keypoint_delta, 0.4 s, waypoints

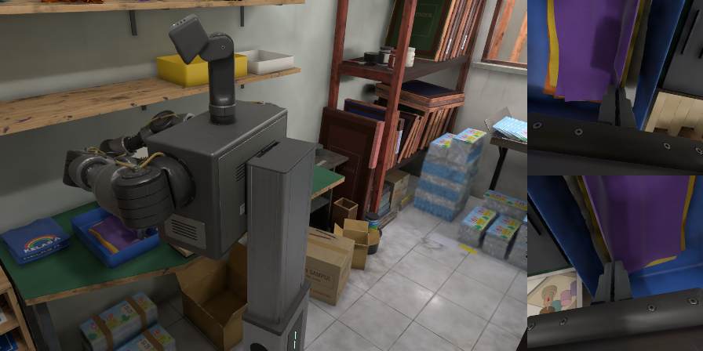R -575 847 1304, -12 99 12, -71 0 -70, 2. L -437 848 1165, -12 99 12, 71 0 70, 3. Base. Camera 895, 1 46 89, 100 -2 0

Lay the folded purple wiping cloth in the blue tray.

R503505504498500496505500502 L504505503504501504498501498 B500500500
